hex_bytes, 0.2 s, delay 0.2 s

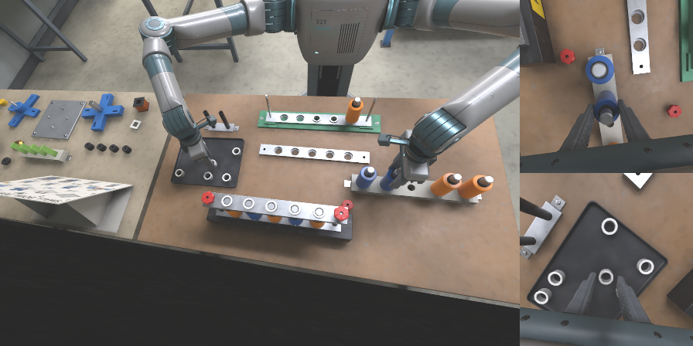R -323 798 404, 0 100 0, 35 0 -94, 43. L 292 745 277, 0 100 1, 16 -1 99, 47. Base. Camera 844, -15 91 39, 99 16 0

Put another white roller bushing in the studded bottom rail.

800800800800800800AA97FF80D727800800800B64800800800
